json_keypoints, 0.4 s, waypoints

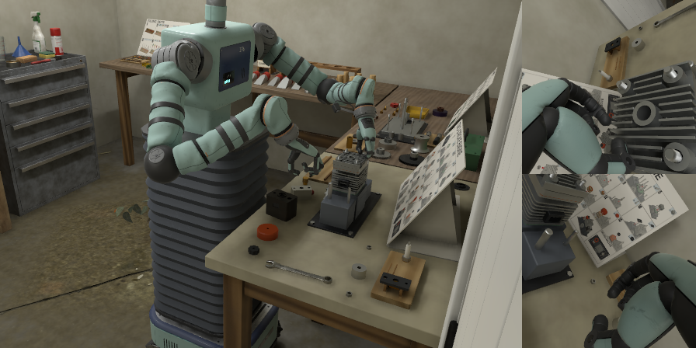R 420 -221 192, 0 0 -100, 91 42 0, 13, tips 14 21 91, 15 57 92, 5 37 63. L 510 19 183, -1 0 -100, -64 77 1, 11, tips 16 -23 90, 15 -55 91, 5 -37 62. Base. Camera 817 -1274 694, -41 82 -41, 89 46 3
{"right": {"points": [420.4, -221.6, 311.8, 405.3, -228.2, 191.8, 435.1, -214.2, 191.8], "thumb": [14.0, 21.4, 90.7], "index": [14.5, 57.3, 91.6], "middle": [5.2, 36.5, 62.8]}, "left": {"points": [510.5, 18.7, 302.5, 499.9, 30.5, 182.6, 519.4, 7.0, 182.5], "thumb": [16.3, -22.7, 90.3], "index": [14.7, -55.1, 91.4], "middle": [5.3, -36.6, 62.2]}, "base": [0.0, 0.0, 0.000]}

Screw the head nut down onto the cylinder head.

{"right": {"points": [419.7, -221.4, 312.1, 404.6, -228.1, 192.1, 434.6, -214.0, 192.1], "thumb": [14.1, 21.5, 90.9], "index": [14.5, 57.5, 91.7], "middle": [5.2, 36.2, 62.5]}, "left": {"points": [515.4, 44.7, 302.2, 505.2, 56.6, 182.2, 524.8, 33.0, 182.1], "thumb": [14.6, -23.2, 90.2], "index": [14.6, -55.3, 91.6], "middle": [5.2, -36.6, 61.8]}, "base": [0.1, 0.0, 0.000]}
